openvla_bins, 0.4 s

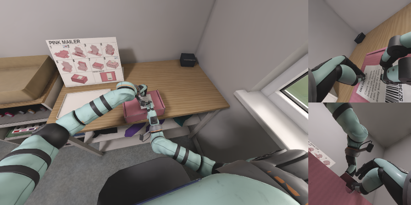R -36 17 565, -29 -61 74, 3 -78 -62, 18, tips 13 23 104, 18 53 105, 3 53 105. L -59 -45 630, 5 43 90, -43 82 -37, 0, tips 10 -39 103, 15 -42 105, 3 -41 104. Base. Camera 1368, 3 -59 -80

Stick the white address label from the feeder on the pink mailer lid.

129 130 126 128 128 128 72 129 127 128 128 128 128 128 128 128 128 128 128 128 128 128 1 128 128 128 128 128 128 128 128 128 128 128 128
